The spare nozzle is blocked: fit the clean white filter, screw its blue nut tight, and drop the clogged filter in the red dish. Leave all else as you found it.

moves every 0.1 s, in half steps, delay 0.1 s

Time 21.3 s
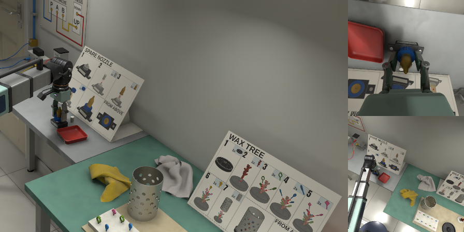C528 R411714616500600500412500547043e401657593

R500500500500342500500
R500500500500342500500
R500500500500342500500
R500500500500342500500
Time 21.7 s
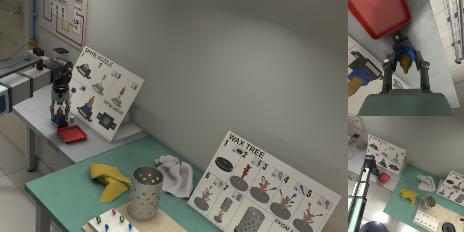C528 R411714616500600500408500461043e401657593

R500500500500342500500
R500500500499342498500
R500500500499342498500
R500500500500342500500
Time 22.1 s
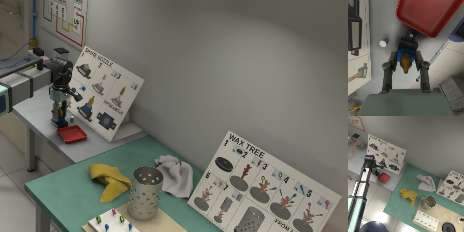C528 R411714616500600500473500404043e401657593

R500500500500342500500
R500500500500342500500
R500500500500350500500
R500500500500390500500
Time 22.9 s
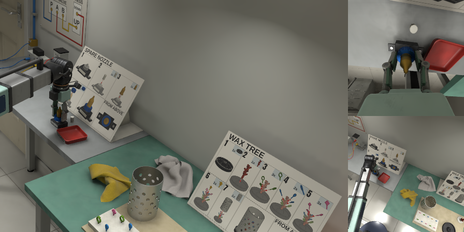C528 R411714616500600500584500445043e402657593

hold
R500502500500548500512
R500502500500598500500
R500502500500638500500
R500500500500654500500
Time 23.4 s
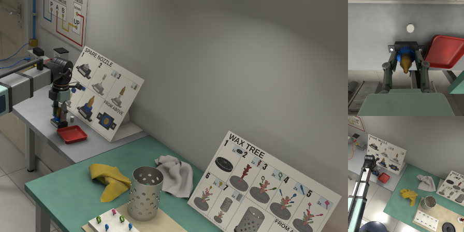C528 R411714616500600500571500429044e402657593

R500500500500658500500
R500500500500658500500
R500500500500658500500
R500500500500658500500
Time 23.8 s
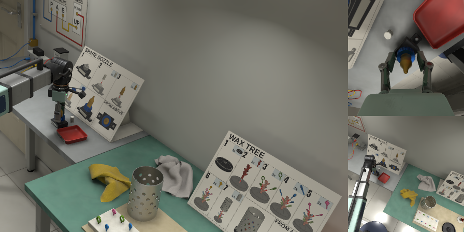C528 R411714616500600500490500400055e401657593

R500500500500658500500
R500500500500658500500
R500500500500658500500
R500500500500658500500
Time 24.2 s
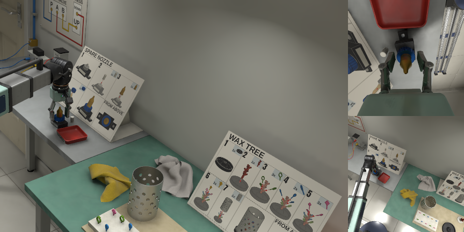C528 R411714616500600500416500445055e401657593

R500500500500658500500
R500500500500658500500
R500500500500658500500
R500500500501658502500
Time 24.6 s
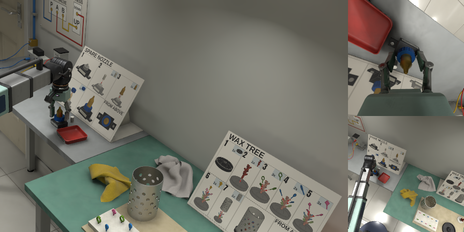C528 R411714616500600500405500532055e401657593

R500500500501658502500
R500500500500658500500
R500500500500658500500
R498500501500658500500
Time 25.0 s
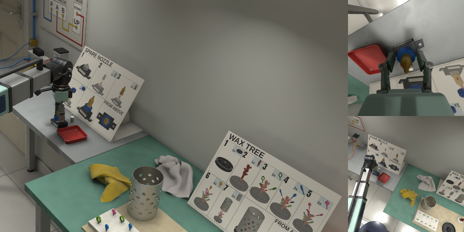C528 R411714616500600500466500594055e401657593

R500500500500658500500
R500500500500640500475
R500500500500558500500
R500500500500462500500
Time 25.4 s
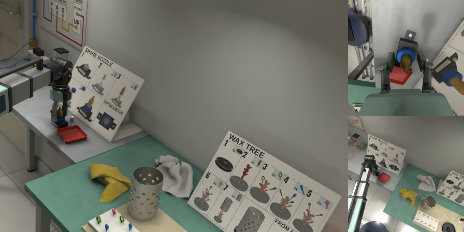C528 R410714616500600500551500586055e401657593

R500500500500388500500
R500500500500354500500
R500500500500344500500
R500500500500342500500
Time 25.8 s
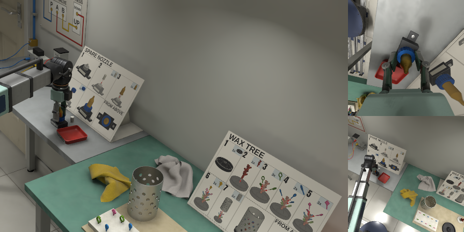C528 R411714616500600500515500599044e401657593

R500500500500342500500
R500500500500342500500
R500500500500342500500
R500500500500342500500
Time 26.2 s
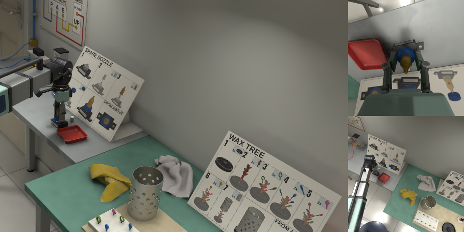C528 R411714616500600500432500574044e401657593

R500498500500342500500
R500498500500342500500
R500498500500342500500
R500498500500342500500
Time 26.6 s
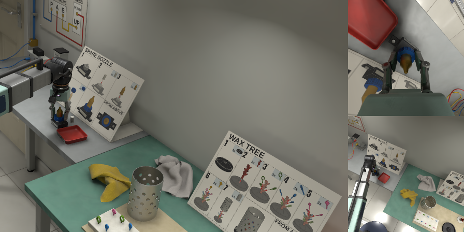C528 R411714616500600500400500493044e401657593

R500496500500342500500
R500496500500342500500
R500496500500342500500
R500494500500342500500
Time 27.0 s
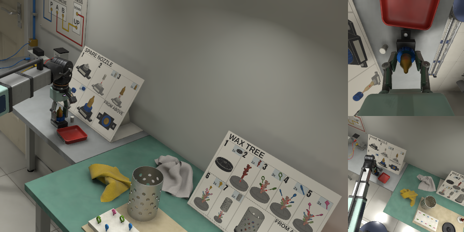C528 R411714616500600500443500418044e402657593

R500492500500342500500
R500494500500342500500
R500496500500342500500
R500496500500350500500
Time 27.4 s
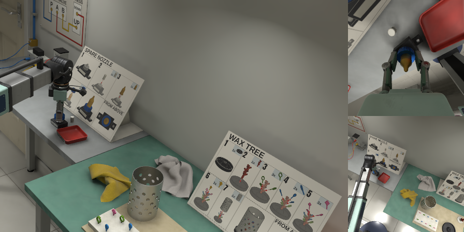C528 R411713616500600500529500404044e402656593

R500496500500392500500
R500498500500440500500
hold
hold
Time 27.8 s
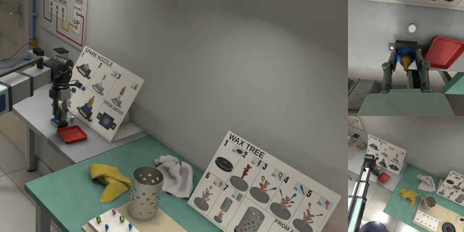C528 R411712616500600500582500443044e402656593

hold
hold
R500484500
R500464500500502500500
R500434500500514500500
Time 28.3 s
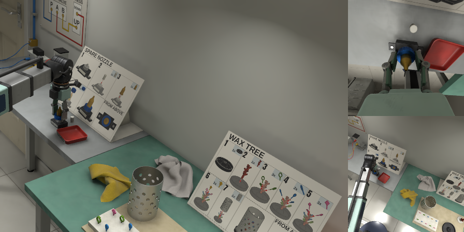C528 R411712616500600500584500446044e402655593

R498416501500528500500
R492422506500538500500
R482442516500544500500
R464470532500544500500
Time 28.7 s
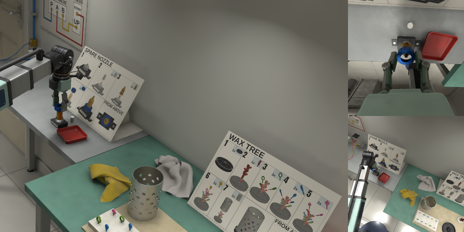C528 R410700616500600500577500436044e401645593

R449486549500544500500
R433496564500544500500
R423504574500544500500
R418524577500546500500
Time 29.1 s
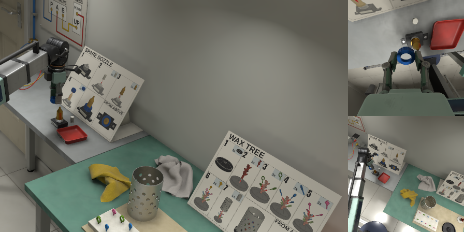C528 R403696623500600500558500419044e395642600

R418548574500546500500
R428578567501544502500
R439600556501544502500
R459602539501544502500
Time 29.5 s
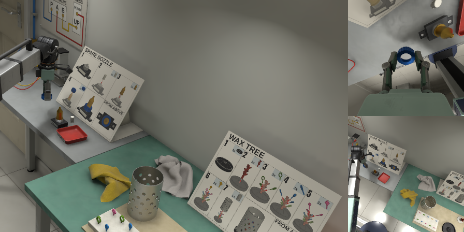C528 R390703635500600500535500406044e384647611

R474592522500542500500
R487568510500530500500
R495546504
R498524501
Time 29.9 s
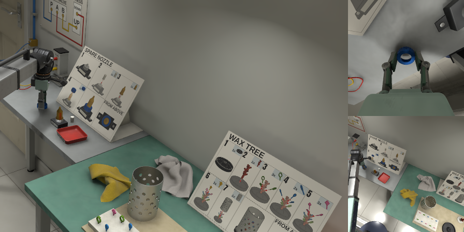C528 R384718640500600500513500401044e380661616

hold
hold
R500502500
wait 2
R500502500500502500513
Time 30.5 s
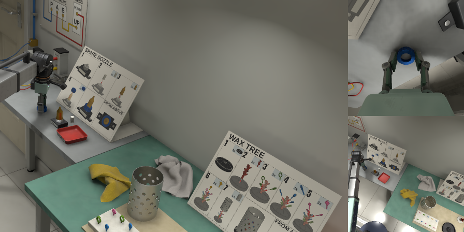C528 R384721641500600500510500401044e380663616

hold
hold
hold
hold
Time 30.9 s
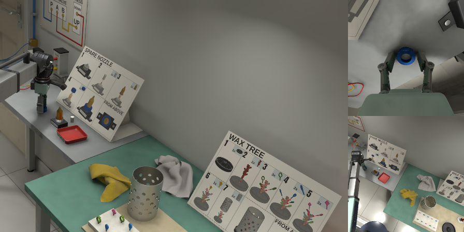C528 R384721641500600500509500400057e380664616

hold
R500492500
R500476500
R505458496500506500500
R513442488500520500500
R533444470500532500500
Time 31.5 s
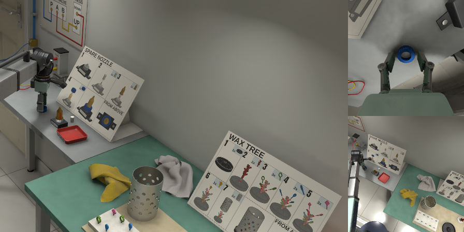C528 R384718641500600500509500400057e380661616

R556462448500538500500
R577482429500540500500
R589494415500542500500
R590498414500542500500
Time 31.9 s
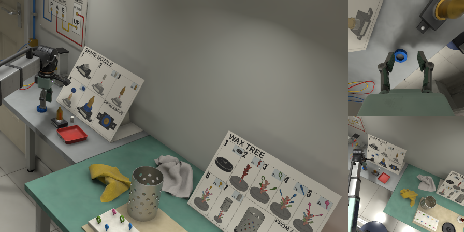C528 R392711634500600500490500401057e386655609

R586500418500542500500
R574500432499542498500
R554500449499542498500
R534500469499534498500
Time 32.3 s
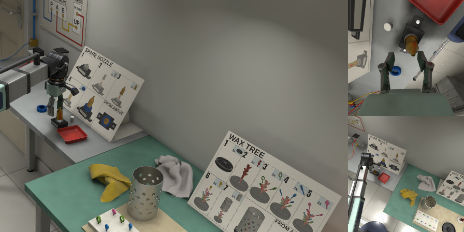C528 R406711620499600500466500406057e398655596

hold
R506500495500510500500
R502500499
R500500500500502500460
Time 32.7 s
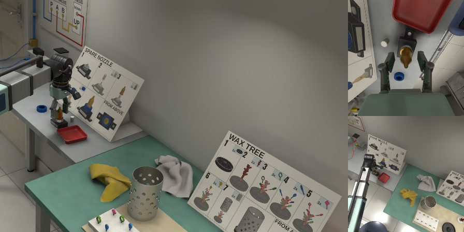C528 R410711616500600500452500412057e401655593

R500500500500500500460
R500500500500500500460
R500500500500500500460
R500500500500500500477
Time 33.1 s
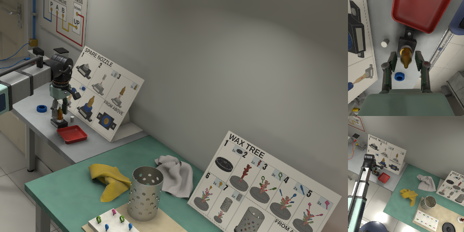C528 R411711616500600500452500413034e401655593

hold
hold
hold
R500488500
R500472500500502500500
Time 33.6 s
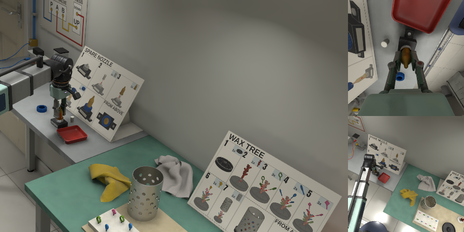C528 R411711616500600500452500413024e401655593

R500446500500512500500
R498430501500526500500
R496434511500536500500
R489458526500540500500
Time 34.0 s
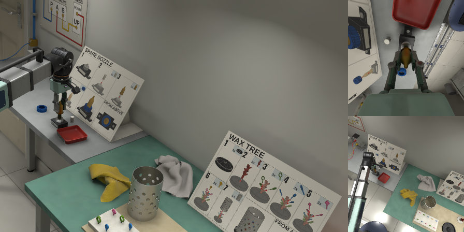C528 R410702616500600500444500417024e401649593

R478496554500542500500
R469530579500542500500
R466564588500542500500
R467586583500542500500
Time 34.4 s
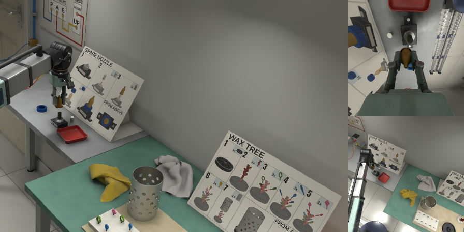C528 R407702625500600500426500432024e399646600

R476588561500542500500
R485578539500538500500
R492558519500528500500
R496538508
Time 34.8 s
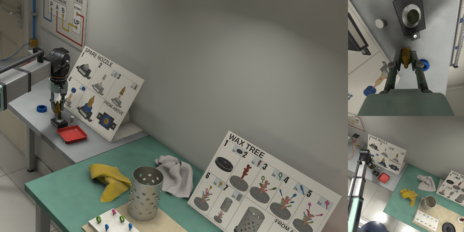C528 R403716635500600500413500451024e396658611

R498520501
R500508500
hold
hold
R500502500500500500518
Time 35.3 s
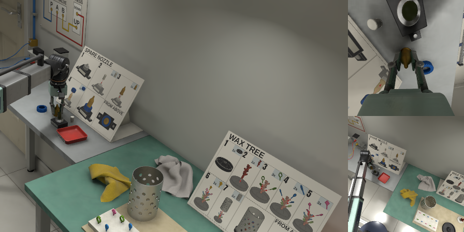C528 R403719636500600500411500455024e395662612

hold
hold
hold
hold
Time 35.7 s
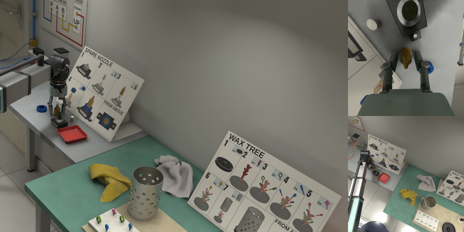C528 R403720636500600500411500455042e396662612

hold
R502494493
R507484482
R517464460500488500500
R528440434500466500500
R533424415500446500500
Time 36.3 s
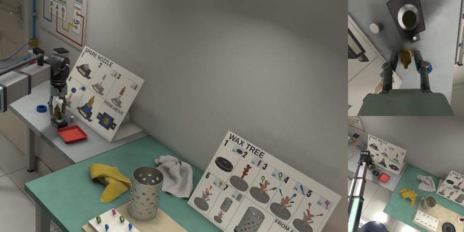C528 R404717633500600500411500454042e396660609

R534422412500436500500
R527438427500432500500
R520462450500430500500
R511486472500442500500
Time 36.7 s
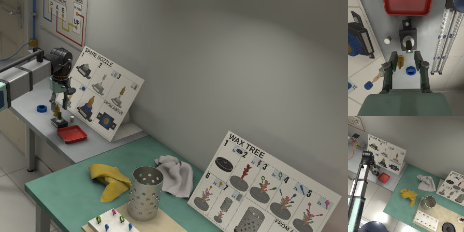C528 R409705620500600500431500428042e400650596

R506502488500464500500
R502508496
hold
R500504500
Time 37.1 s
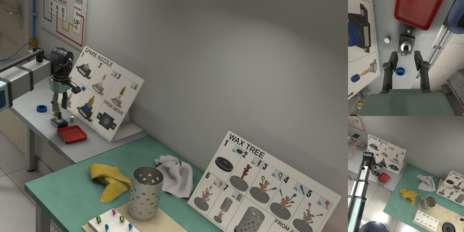C528 R410704616500600500451500413042e401649593

hold
hold
R500510500
R500518500
R500530500
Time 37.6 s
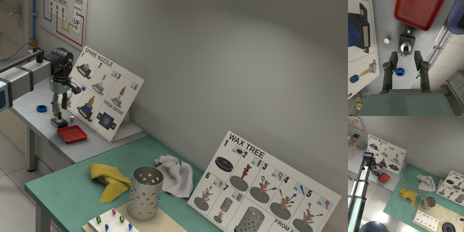C528 R411705616500600500451500413042e401649593

R500536500
R500534500
R500524500
R500514500
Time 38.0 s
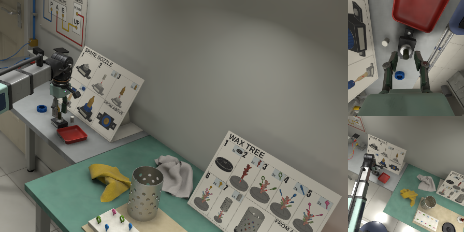C528 R411710616500600500451500413042e401654593

hold
hold
R500500500500500500465
hold
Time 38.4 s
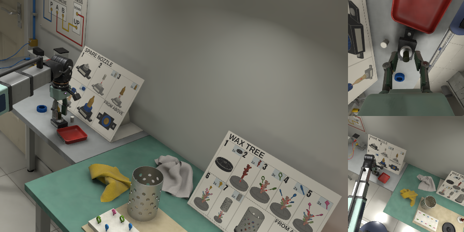C528 R411712616500600500451500413042e401655593

hold
hold
hold
hold
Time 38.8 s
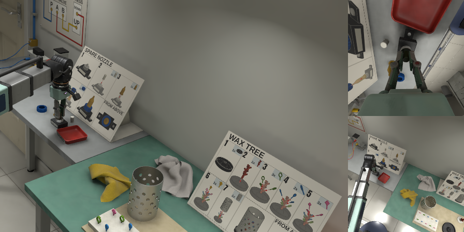C528 R411712616500600500451500413014e401655593

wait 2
R500486500
R500472500500496500500
R496464501500482500500
R490468503500466500500
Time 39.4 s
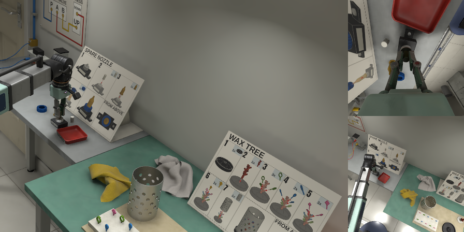C528 R411710616500600500452500412014e401654593

R464480509500454500500
R441494515500450500500
R419520519500448500500
R413544521500448500500
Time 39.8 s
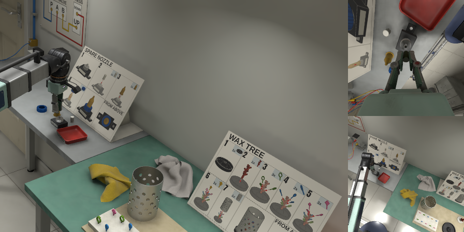C528 R406706617500600500472500404014e398650594

R429564516500448500500
R451572512500452500500
R476562505500466500500
R490544503
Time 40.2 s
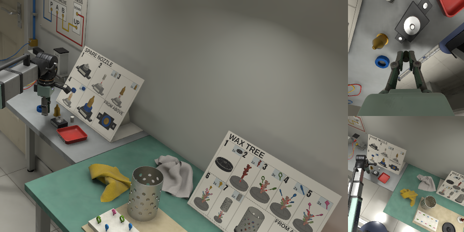C528 R394715620500600500501500400014e387658596

R497524500
R500510500500498500500
hold
hold
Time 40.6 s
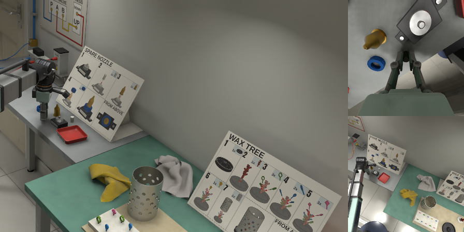C528 R393720620500600500509500400014e386662596

hold
R500502500500500500522
hold
hold
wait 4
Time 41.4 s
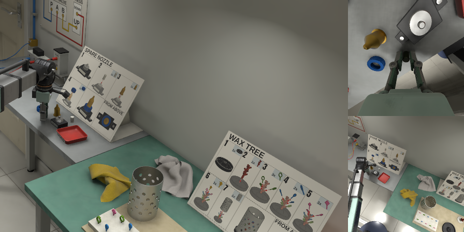C528 R393720620500600500510500400028e386663596

hold
R500498500
R500492500
R503484500500514500500
R507472502500540500500
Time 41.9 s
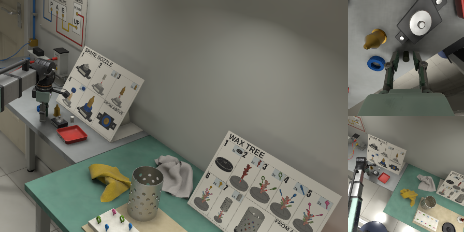C528 R393720620500600500509500400036e386662596

R515460504500564500500
R526452505500578500500
R539454505500584500500
R552462509500586500500
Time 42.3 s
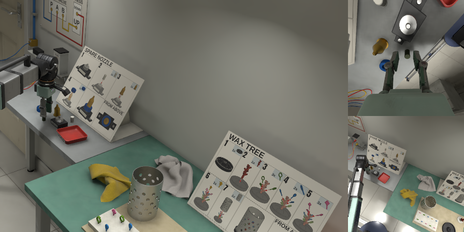C528 R395713621500600500475500403036e388658597

R561472511500586500500
R570484512500584500500
R572492513500584500500
R575498513500584500500
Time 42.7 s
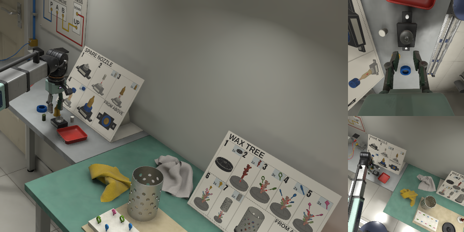C528 R405709623500600500432500426036e396653599

R570500512500586500500
R564500512500586500500
R553502510500586500500
R543506507500584500500
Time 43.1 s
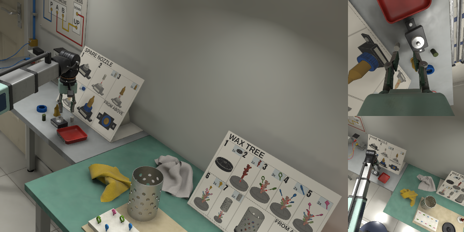C528 R417709625500600500406500467036e406653601

R531514504500584500500
R520520503499584498500
R511520502499570498500
R506516501500546500500
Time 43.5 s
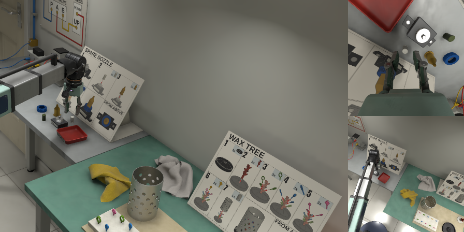C528 R422711626500600500401500514036e412654603

R503510500
hold
R500502500
hold
